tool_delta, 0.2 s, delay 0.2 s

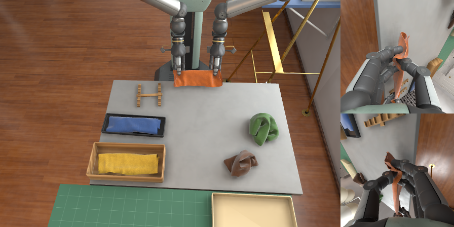R 11 1012 916, 1 81 -59, 4 58 81, 0, tips 0 -8 145, 23 -3 143, 0 9 149, -23 -1 144. L 201 1011 905, -7 81 -59, -5 -59 -80, 0, tips 0 7 145, 23 3 143, 0 -10 150, -23 5 144. Base. Camera 1870, -3 84 54, 100 4 0

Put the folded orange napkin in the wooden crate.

R511468483497499501500t500517491i500500500m500484493r500497498 L487533485503500499500t500485492i500501500m500517493r500503499 B500500500
